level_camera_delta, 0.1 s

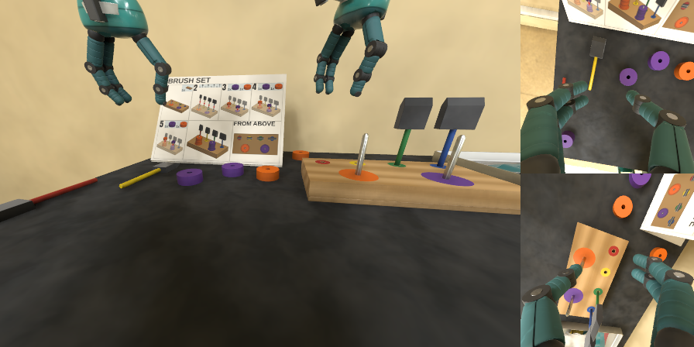R 146 -43 357, -10 99 11, -25 -13 96, 72, tips 0 -45 146, 12 44 147, -12 44 147. L -226 -26 357, -3 97 24, 100 4 -1, 55, tips 0 36 146, 12 -36 147, -12 -35 146. Base. Head 0 20. Camera 157, 0 34 94, 100 0 0

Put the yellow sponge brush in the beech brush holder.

R504503518502516504501t500500500i500500500m500501500 L495509511495502500500t500500500i500501500m500500500 B500500500
